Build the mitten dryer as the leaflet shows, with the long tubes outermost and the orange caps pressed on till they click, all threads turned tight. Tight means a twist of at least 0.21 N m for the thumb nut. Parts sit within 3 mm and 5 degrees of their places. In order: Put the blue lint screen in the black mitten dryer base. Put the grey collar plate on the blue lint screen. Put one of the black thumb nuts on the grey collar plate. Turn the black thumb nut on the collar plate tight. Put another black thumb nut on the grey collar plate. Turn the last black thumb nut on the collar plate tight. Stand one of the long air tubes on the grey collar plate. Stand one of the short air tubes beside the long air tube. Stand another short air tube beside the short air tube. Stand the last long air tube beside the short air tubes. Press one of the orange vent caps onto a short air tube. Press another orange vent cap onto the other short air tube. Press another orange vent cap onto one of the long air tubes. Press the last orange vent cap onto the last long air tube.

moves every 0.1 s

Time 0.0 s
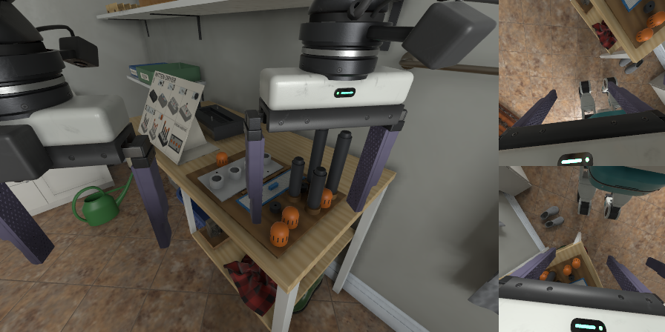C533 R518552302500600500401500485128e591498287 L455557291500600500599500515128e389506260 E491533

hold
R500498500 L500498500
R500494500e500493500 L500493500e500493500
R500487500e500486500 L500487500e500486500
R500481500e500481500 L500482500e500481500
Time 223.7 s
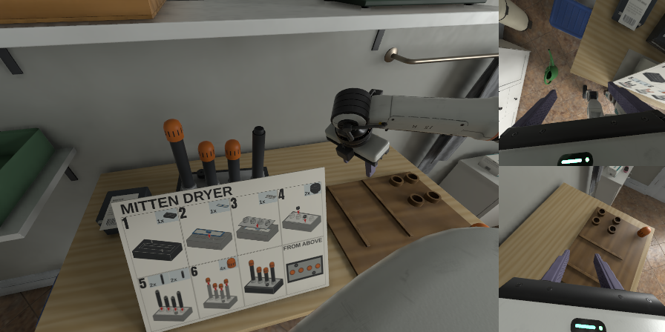C542 R580603361549581532555500417060e613538305 L402577261500600500573500568128e374521192 E468542

R552517489503518495500
R551517485503518493500
R551518481503517492500
R550518479502517492500
R549517477502517491500
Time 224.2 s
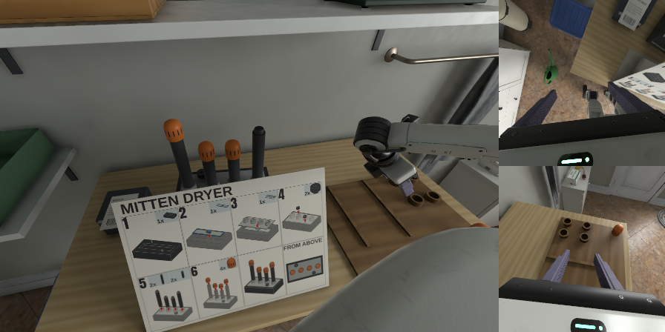C542 R606611353565574518528500404060e619541296 L402577261500600500573500568128e374521192 E468542

R549517476502516491500
R549517476501516491500
R549517475500517491500
R547517476500516491500
R545517476499515491500
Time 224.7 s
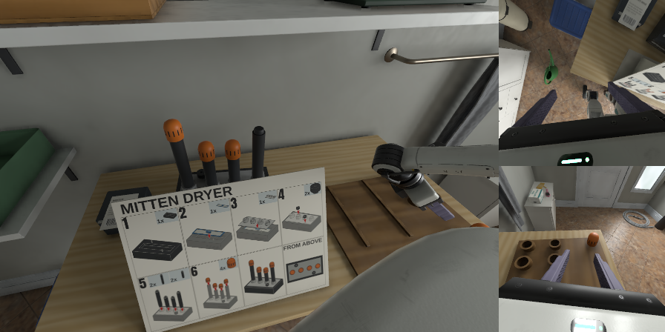C542 R635622339580560495493500400060e621541293 L402577261500600500573500568128e374521192 E468542

R543516478499514492500
R534514484500509495500
R523512491500504498500
R513507496
R506504499500500500500
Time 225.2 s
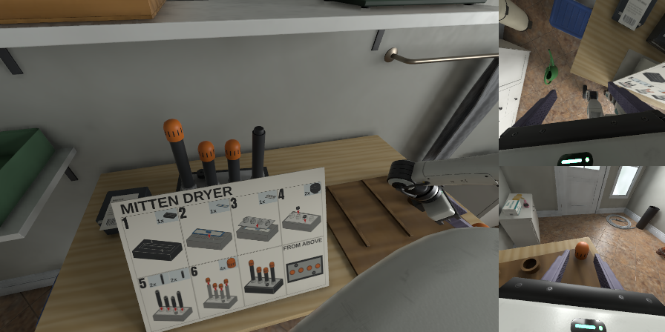C542 R651629332583553482479500402060e619541295 L402577261500600500573500568128e374521192 E468542

R502502499
hold
hold
hold
R506503498
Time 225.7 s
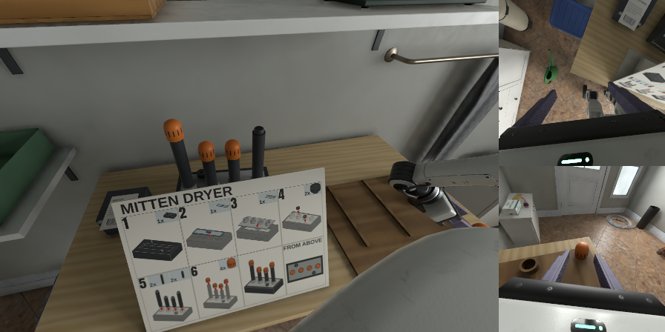C542 R652629331583553482479500402060e620541295 L402577261500600500573500568128e374521192 E468542

R512507496
R516509494
R516509495
R516509496
R515509497
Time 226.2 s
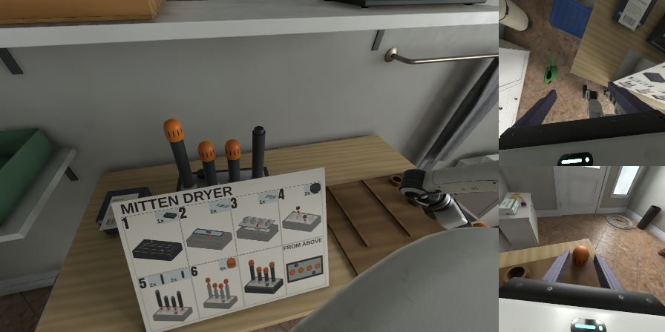C542 R661634328583553482479500402060e620541295 L402577261500600500573500568128e374521192 E468542

R513508497
R510507498
R506504499
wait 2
R500500500500500500460
R500500500500500500460
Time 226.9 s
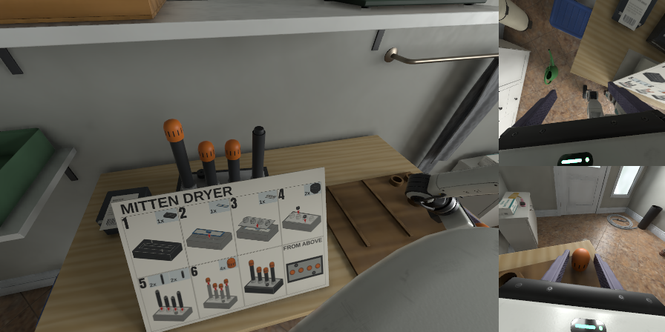C542 R664636328583553482479500402060e619541296 L402577261500600500573500568128e374521192 E468542

R500500500500500500460
hold
R500500500500500500460
R500500500500500500490
R500498500500500500490
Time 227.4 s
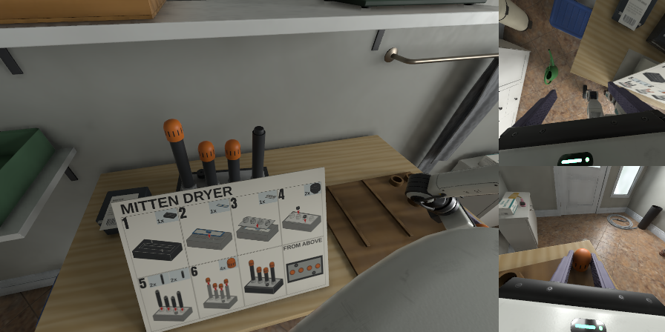C542 R664636328583553482479500402041e619541296 L402577261500600500573500568128e374521192 E468542

R499491500500500500490
R497483501e507493489
R490479506500496502500e508491486 Le501498500
R480479513500492503500e508492485
R468481520500488505500
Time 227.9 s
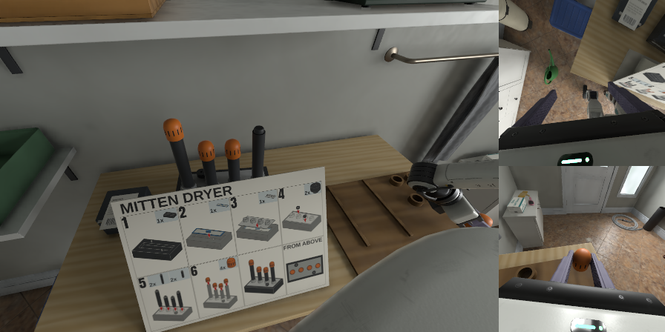C542 R658627332582556489487499401041e623537289 L402576261500600500573500568128e374520192 E468542

R458483526501486507500
R454484528500484507500
R454483528500483507500
R455481527499483507500
R456478527499483506500
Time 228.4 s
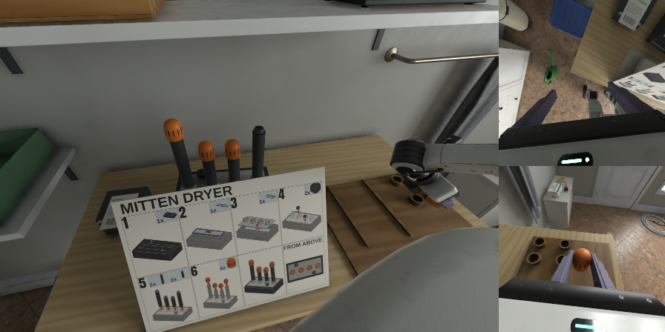C542 R633617347573567513518499402040e624536286 L402576261500600500573500568128e374520192 E468542

R458474526499483504500
R459471525499483502500e501504502
R461468524500482501500
R462466524500482500500
R463464522501482499500
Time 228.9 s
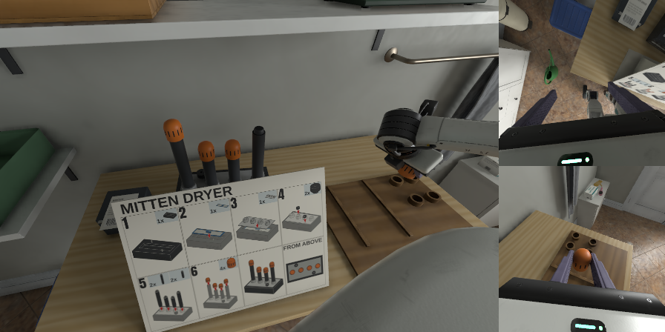C542 R611600360563569535550499413040e624537287 L402577261500600500573500568128e374520192 E468542

R463462521501482499500
R462463519502482499500
R459467516502482498500
R454471513502482498500
R450475510502482498500
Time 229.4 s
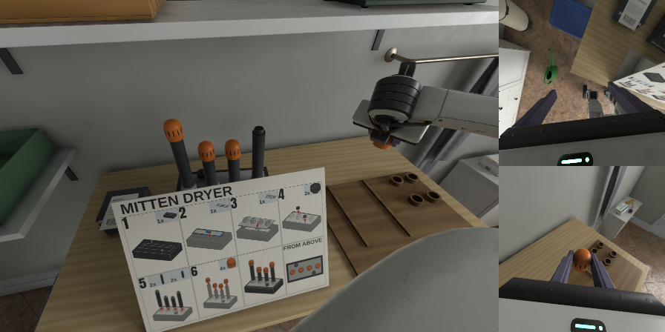C542 R588581369549566557576500435041e621537292 L402577261500600500573500568128e374520192 E468542

R448478507503482498500
R447481506503482498500
R446484504503483499500
R444486502503484499500
R443488500503484499500
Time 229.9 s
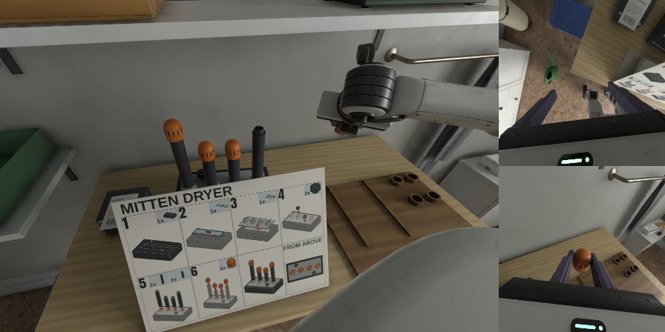C542 R558572371530561573593500463041e613538305 L402577261500600500573500568128e374520192 E468542

R444490498503484499500
R444491497503484499500e476496524 Le500500500
R443492497503484500500
R442492497503484500500
R443493497502484500500
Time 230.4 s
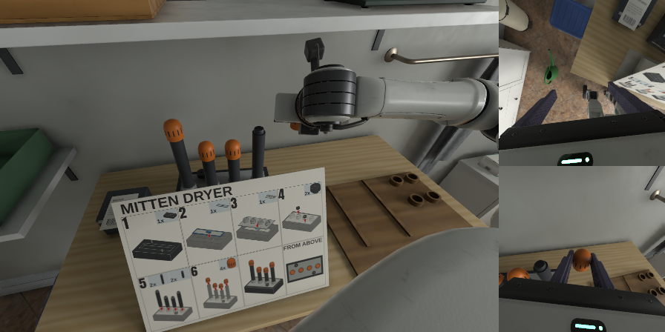C542 R527567369507557582600499492041e599537319 L402577261500600500573500568128e374520192 E468542

R444492497503484500500
R448493496503485501500
R459497496502489501500e479498511
R472501498502492500500e487499507
R485503499e494501504
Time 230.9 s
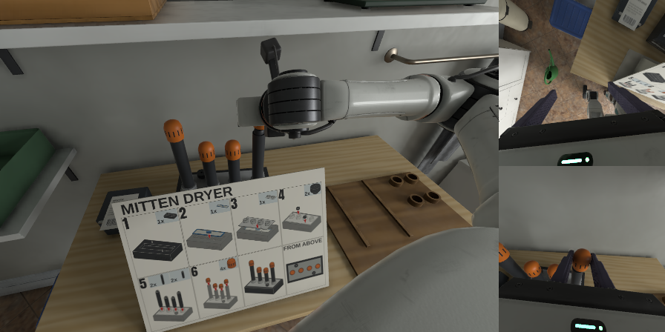C542 R505566368490553584599499512040e586537326 L402577261500600500573500568128e374520192 E468542

R495505499500498500500e500501500
R499503500
hold
hold
hold
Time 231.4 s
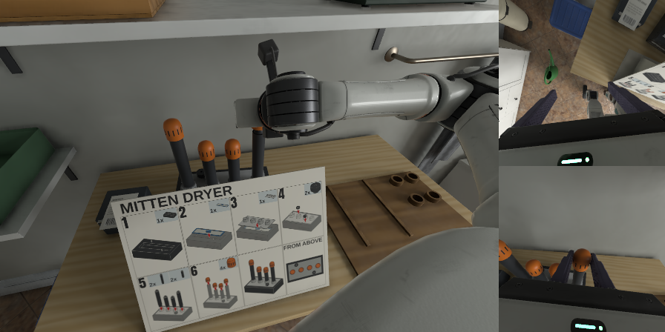C542 R505566368489553584599500513040e585536327 L402576261500600500573500568128e374520192 E468542

R501504502
R501506504501500500500
R500507503
R500508501
R500510500
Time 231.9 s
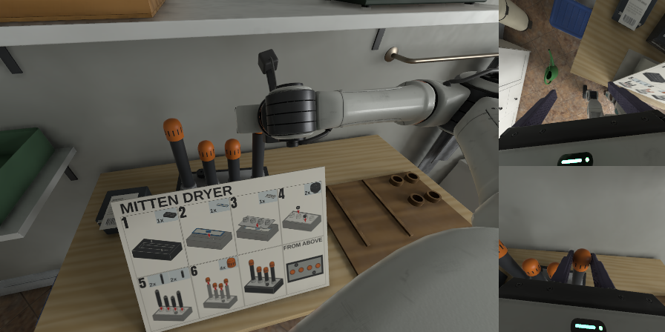C542 R505570369489552584599499513041e586538326 L402576261500600500573500568128e374520192 E468542

R500512499
R500513499
R501517500
R500518501
R501518501496500499500
